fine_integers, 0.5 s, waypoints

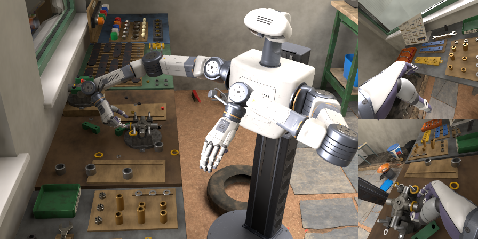R 319 -556 104, -66 44 -60, 69 68 -26, 29, tips 15 17 124, 15 77 125, 7 43 74, -10 40 66, -21 39 60. L 476 73 302, 0 0 -100, -100 0 0, 96, tips 15 12 123, 21 -106 124, 4 -106 125, -13 -107 122, -28 -104 102. Base. Camera 1330 675 1085, -64 -56 -52, -67 75 1
31904,-55584,10421,-9841,-19931,-1447,2857,1463,1657,12438,1509,7706,12536,652,4322,7389,-996,4000,6577,-2113,3909,5956,47610,7313,30185,22214,-22204,-6,9600,1506,1197,12309,2109,-10566,12423,399,-10620,12530,-1253,-10687,12155,-2815,-10438,10222,0,0,0

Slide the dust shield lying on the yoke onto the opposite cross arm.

32155,-55742,17223,-9841,-19920,-1427,2882,1475,1684,12444,1446,7709,12537,652,4323,7400,-1002,3989,6572,-2150,3912,5893,47584,7334,30197,22214,-22201,3,9600,1506,1197,12309,2109,-10566,12423,399,-10620,12529,-1253,-10687,12155,-2815,-10438,10221,1,0,-3
